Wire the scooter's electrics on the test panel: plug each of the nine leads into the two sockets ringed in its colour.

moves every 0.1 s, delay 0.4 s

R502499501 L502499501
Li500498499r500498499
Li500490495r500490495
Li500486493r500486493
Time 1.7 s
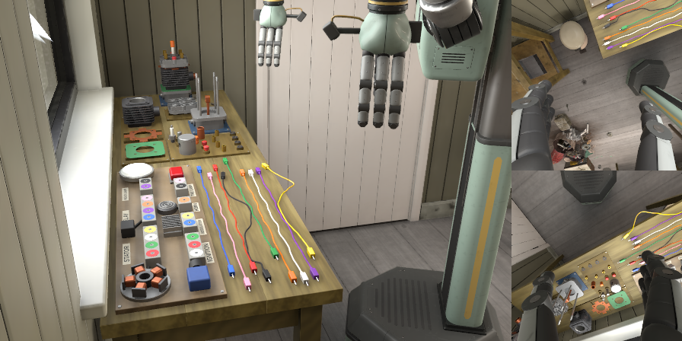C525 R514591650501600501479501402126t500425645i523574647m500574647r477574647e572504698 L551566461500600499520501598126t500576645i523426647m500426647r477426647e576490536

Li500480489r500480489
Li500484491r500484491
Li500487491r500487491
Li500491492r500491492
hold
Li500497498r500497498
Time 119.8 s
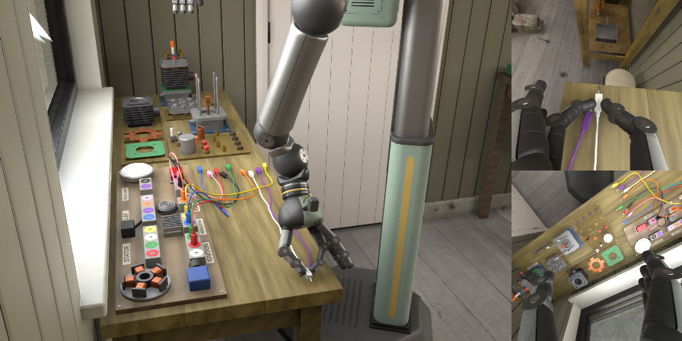C525 R454555658501600501476501403126t500425645i523574647m500574647r477574647e515467704 L527659479515576437403499476005t500515643i523420645m500492643r477416643e530534501

L472477508524480513500t500481491m500525486
L470483508524479516500t500479489m500528483r500502500
L470487507523480517500t500478488m500530481
L470491506521480519500t500476488m500531481
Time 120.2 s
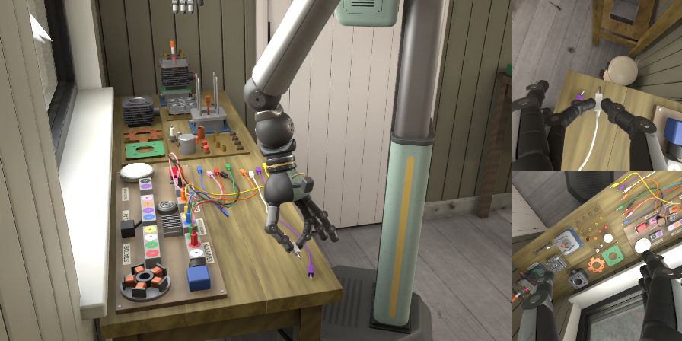C525 R454555658501600501476501403126t500425645i523574647m500574647r477574647e515467704 L520645480518592464411499454006t500515643i523423645m500491644r477421645e539513497

L470493505520479521500t500477488
L471496506518480522500
L470497505516480523500
L468499506514480524500
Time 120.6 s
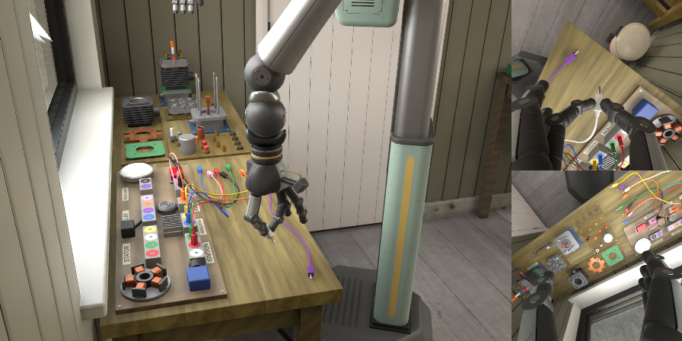C525 R454555658501600501476501403126t500425645i523574647m500574647r477574647e515467704 L506639484500600500429500429005t500514643i523423645m500491644r477423645e547504497

L467500506512480525500
L466503507510481524500
L466507507507483522500
L472514506505487517500
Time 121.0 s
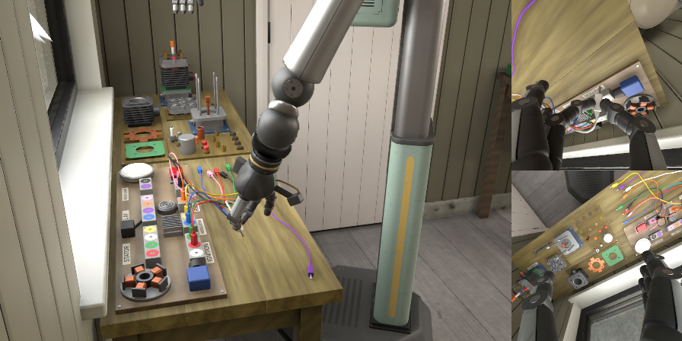C525 R454555658501600501476501403126t500425645i523574647m500574647r477574647e515467704 L491637486465592520454502411005t500514643i523423645m500491644r477423645e552505496

L480519504503491513500
L489520504501495508500
L497518503e475527510
L501511502t500482491i500501500m500526485r500501501e490515505
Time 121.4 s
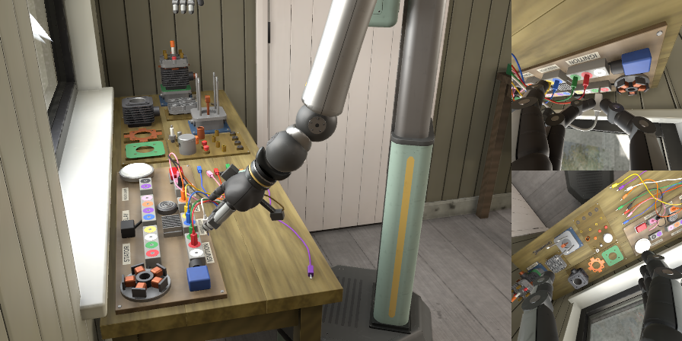C525 R454555658501600501476501403126t500425645i523574647m500574647r477574647e515467704 L476640489433573518477503403005t500514643i523423645m500491644r477423645e549515496

Lt500488495i500503501m500518491r500503502
Lt500491497i500502501m500513495r500502501
Li500500501r500501500
Li500499500m500514494r500499499
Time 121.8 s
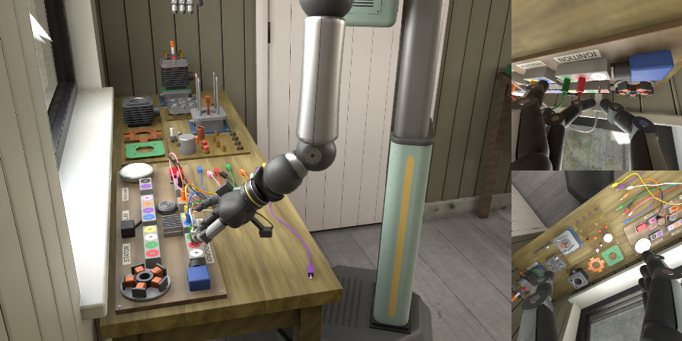C525 R454555658501600501476501403126t500425645i523574647m500574647r477574647e515467704 L471648490426566515483503402005t500514643i523423645m500491644r477423645e534528499

L500501501501500500500
L500503502503500500500
L501503501
L501503501
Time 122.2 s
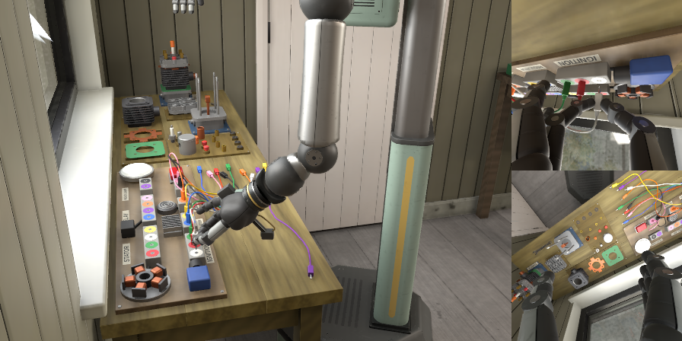C525 R454555658500600501476501403126t500425645i523574647m500574647r477574647e515467704 L472649490426566514483503401007t500514644i523424646m500490645r477425646e533529500

L501503501
L501503501e500506501
L501504501t500489496i500499499r500499500e501506501
L502505500t500488495m500517492
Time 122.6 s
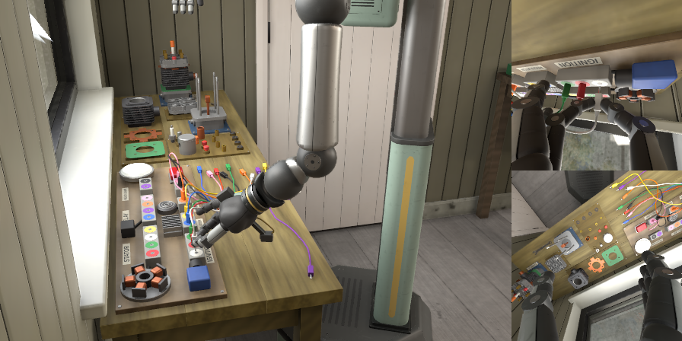C525 R454555658501600501476501403126t500425645i523574647m500574647r477574647e515467704 L471650490426566516483505402006t500514644i523424646m500490645r477424645e532531500

L501504500
L501503501t500486494m500521490
L500502501500500499500t500484493m500524487
Lt500481491m500528484
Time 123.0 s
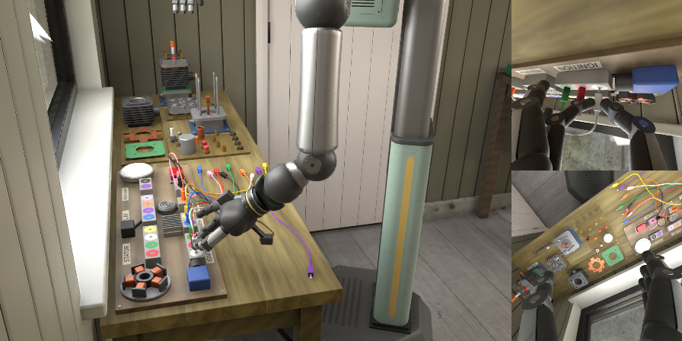C525 R454555658501600501476501403126t500425645i523574647m500574647r477574647e515468704 L471652490426566516483505402006t500514644i523424646m500490645r477423645e532533501

Lt500479489m500531481
Lt500477488m500534479
L501504502
L501506502
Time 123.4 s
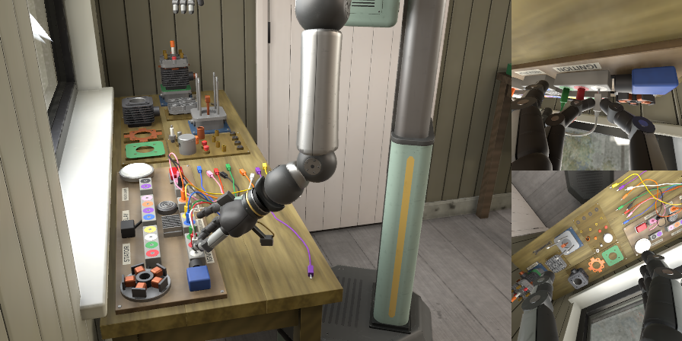C525 R454555658501600501476501403126t500425645i523574647m500574647r477574647e515468704 L471652490426566516483505402005t500513644i523423645m500490645r477423645e532534501

L500508501
L500508501e500510502
L500510501
L500512501t500482491m500532480
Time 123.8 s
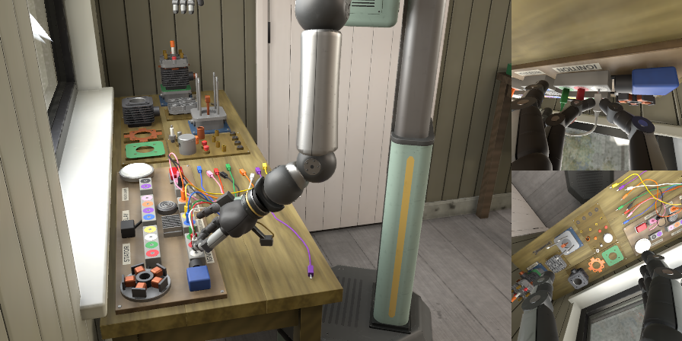C525 R454555658501600501476501403126t500425645i523574647m500574647r477574647e515468704 L471653490426566516483505402004t500513643i523423645m500491644r477423645e532534501

L499513501t500483491m500533478
L499514501
L499514501
hold
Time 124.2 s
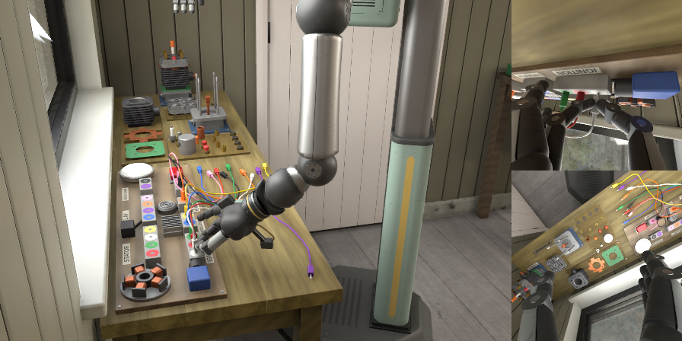C525 R455555659500600501476501403126t500425645i523574647m500574647r477574647e515468703 L471654490426565516483505402000t500508641i523423645m500490645r477423645e532537501

hold
hold
L500504501500500499500
L501500501500500500500t500489495i500494497m500527485r500494497
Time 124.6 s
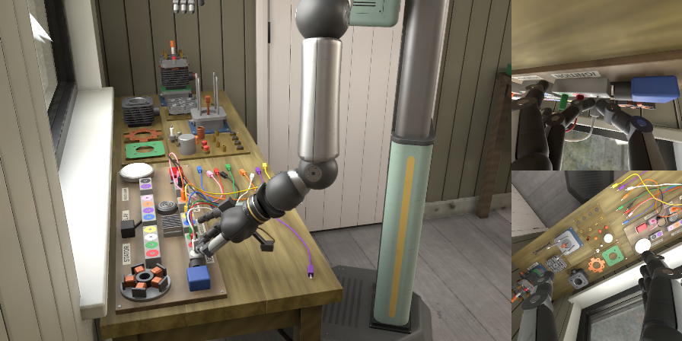C525 R455555659500600501476501403126t500425645i523574647m500574647r477574647e514468703 L472656490426565516483505402000t500508641i523423645m500490645r477423645e531539502

L501499500t500500501i500486493m500510495r500483491
L500499500t500509504i500481489m500495501r500482489
L500496501499500499500t500511504m500493501r500483489
L499493501498500497500t500512504i500487490m500492502r500488491
L498489501498500496500i500491493m500492502
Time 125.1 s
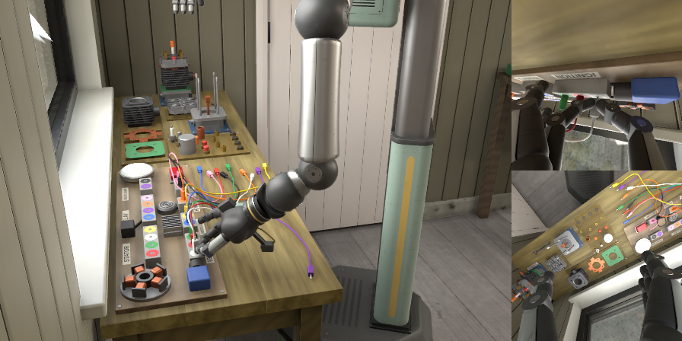C525 R454555658501600501476501403126t500425645i523574647m500574647r477574647e514468703 L472656490426565517483506402000t500508641i523422645m500491645r477422645e532539502

L499486502498500496500t500503501m500497501r500496496
L499487502498500496500
L498491502t500499500m500501500
L499495502
